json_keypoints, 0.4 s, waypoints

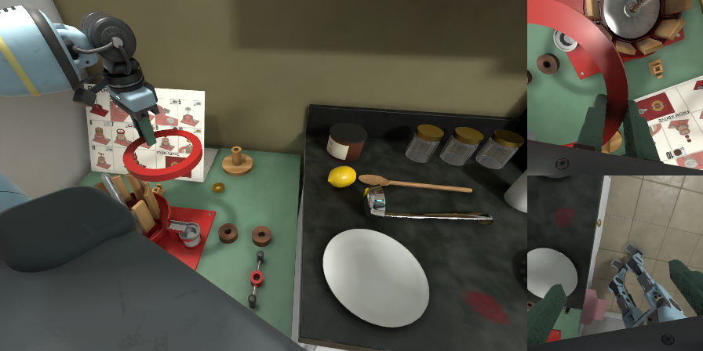R 349 -276 1261, 0 0 -100, -64 -76 -1, 110. L 381 530 1086, 1 0 -100, 18 98 0, 19. Base. Head 33 43. Camera 124 45 1414, 61 40 -68, 54 -84 0
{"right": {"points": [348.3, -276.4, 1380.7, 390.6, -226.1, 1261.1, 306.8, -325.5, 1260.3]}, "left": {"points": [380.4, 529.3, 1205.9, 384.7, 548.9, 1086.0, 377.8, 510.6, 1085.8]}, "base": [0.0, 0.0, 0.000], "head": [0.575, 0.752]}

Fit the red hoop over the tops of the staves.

{"right": {"points": [348.6, -276.7, 1380.9, 391.0, -226.5, 1261.2, 307.2, -325.9, 1260.5]}, "left": {"points": [336.0, 593.7, 1170.1, 341.8, 602.2, 1050.1, 329.6, 586.3, 1050.1]}}
